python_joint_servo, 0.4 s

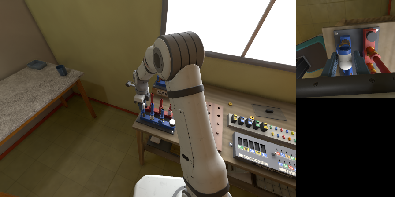R joints -26 35 103 0 42 -46, 545 232 114, 0 0 -100, 95 -31 0, 33. Torso joints 574. Base. Camera 4 156 743, 69 5 -72, 8 -100 0
arm.servo_j([-0.448, 0.614, 1.791, -0.005, 0.739, -0.809])
arm.gripper.move(0.033)
torso.move(0.574)
base.move(0.000, 0.000, 0.000)

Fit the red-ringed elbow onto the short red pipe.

arm.servo_j([-0.434, 0.528, 1.790, -0.003, 0.829, -0.763])
arm.gripper.move(0.037)
